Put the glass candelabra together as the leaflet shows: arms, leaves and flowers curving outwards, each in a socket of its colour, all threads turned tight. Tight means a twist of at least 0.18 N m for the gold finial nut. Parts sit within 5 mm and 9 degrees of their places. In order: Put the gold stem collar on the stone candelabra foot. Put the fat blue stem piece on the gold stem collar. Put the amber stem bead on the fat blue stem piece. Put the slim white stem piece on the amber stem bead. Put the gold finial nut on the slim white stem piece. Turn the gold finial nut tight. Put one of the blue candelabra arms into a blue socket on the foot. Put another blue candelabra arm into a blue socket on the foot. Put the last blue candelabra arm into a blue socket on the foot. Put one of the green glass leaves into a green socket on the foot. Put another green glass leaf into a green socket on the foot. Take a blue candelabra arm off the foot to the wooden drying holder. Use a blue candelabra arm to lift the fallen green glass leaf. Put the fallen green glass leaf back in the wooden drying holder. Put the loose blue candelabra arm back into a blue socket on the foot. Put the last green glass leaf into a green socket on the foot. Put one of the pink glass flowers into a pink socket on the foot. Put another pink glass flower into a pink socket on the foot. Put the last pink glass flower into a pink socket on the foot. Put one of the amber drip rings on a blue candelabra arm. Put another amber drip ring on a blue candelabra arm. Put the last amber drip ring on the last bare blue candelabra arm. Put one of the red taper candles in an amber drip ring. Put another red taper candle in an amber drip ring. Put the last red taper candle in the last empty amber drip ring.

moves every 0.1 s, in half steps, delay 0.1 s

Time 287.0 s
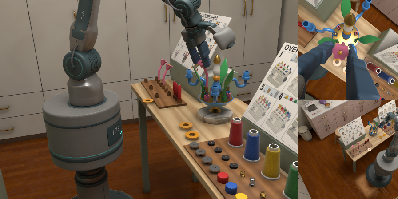C521 R553579541534590526559501419037e452481558

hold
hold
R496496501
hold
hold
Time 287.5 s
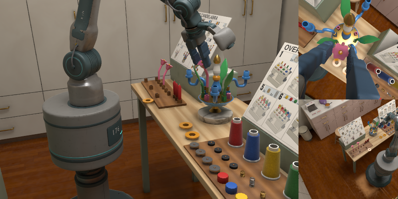C521 R553579541534590526559501419037e452481558

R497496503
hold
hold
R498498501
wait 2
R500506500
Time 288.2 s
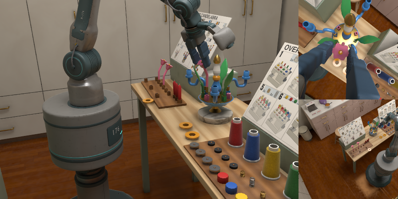C521 R553579541534590526559501419037e452481558

R500512500
R500516500
R498514501
R498516501
